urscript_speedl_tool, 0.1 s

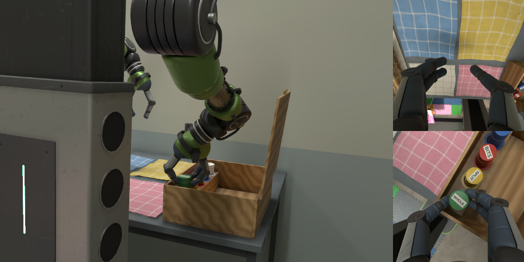R -17 291 891, -14 88 45, 96 1 29, 26, tips 0 -22 145, 12 20 147, -12 22 146. L -203 181 1295, 0 100 1, 93 0 -37, 44, tips 0 31 146, 12 -30 147, -12 -30 147. Base. Camera 1200, 1 18 98, 100 -5 0

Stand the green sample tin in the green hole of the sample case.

speedl(in_tool([-0.010, 0.000, 0.021, -0.02, 0.00, 0.03]), a=5) # right
rq_move(233) # right
set_thumb([0.000, 0.000, 0.000]) # right
set_index([0.000, 0.000, 0.000]) # right
set_middle([0.000, 0.000, 0.000]) # right
speedl(in_tool([0.001, -0.003, 0.004, 0.00, 0.00, 0.00]), a=5) # left
rq_move(166) # left
set_thumb([0.000, 0.000, 0.000]) # left
set_index([0.000, 0.000, 0.000]) # left
set_middle([0.000, 0.000, 0.000]) # left
set_base([0.000, 0.000, 0.00])
